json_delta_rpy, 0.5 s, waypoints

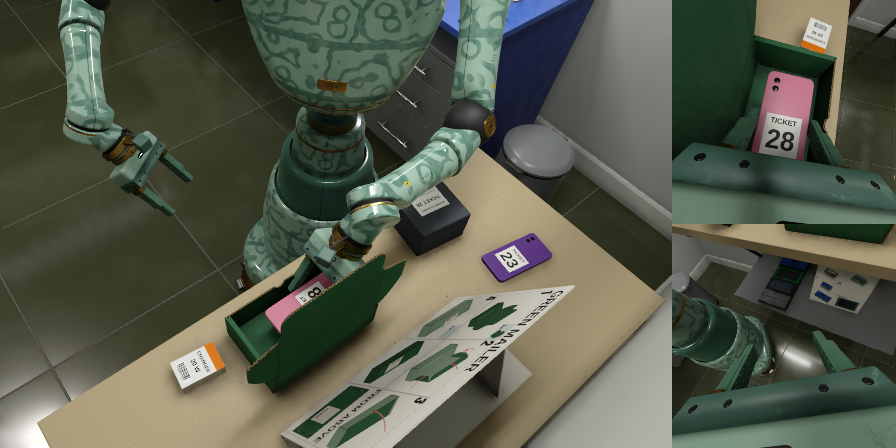R 358 -279 860, 9 68 -73, 99 -15 -1, 78. L 572 13 884, 41 -40 -82, -70 -71 -1, 67. Base. Camera 1042 36 1761, -59 1 -81, -10 99 8

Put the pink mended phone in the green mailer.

{"right": {"position": {"x": -0.2, "y": 0.1, "z": 0.1}, "rotation": {"roll": 0.6, "pitch": 0.3, "yaw": -0.2}}, "left": {"position": {"x": 0.1, "y": 0.3, "z": -54.3}, "rotation": {"roll": -0.1, "pitch": -0.2, "yaw": -0.4}, "grip": 0.50}, "base": {"forward": 0.0, "left": -0.2, "turn_left": 0.0}}
